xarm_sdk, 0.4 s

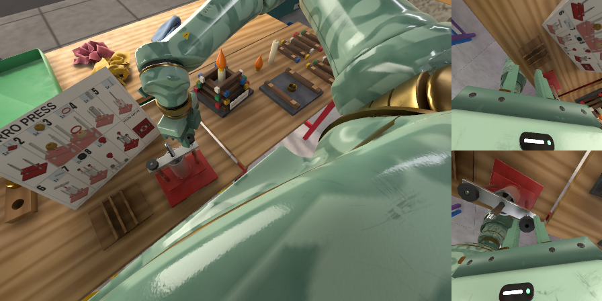R 363 -115 221, 0 0 -100, 58 -82 0, 29. L 398 295 353, -1 0 -100, 67 -74 0, 33. Base. Head -39 62. Camera 106 -40 613, 36 -29 -88, -63 -78 0
right.set_servo_cartesian([362.6, -114.5, 221.3, 180.0, -0.3, 35.1])
right.set_gripper_position(223)
left.set_servo_cartesian([397.7, 295.0, 353.2, -179.9, 0.3, 42.4])
left.set_gripper_position(258)
base.move(0.0, 0.0, 0.0)
head.move(-39.1, 62.1)

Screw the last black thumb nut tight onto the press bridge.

right.set_servo_cartesian([361.5, -115.0, 211.1, 180.0, -0.3, 35.1])
right.set_gripper_position(0)
left.set_servo_cartesian([397.6, 295.1, 353.3, -179.9, 0.3, 42.4])
base.move(-0.1, 0.1, 0.0)
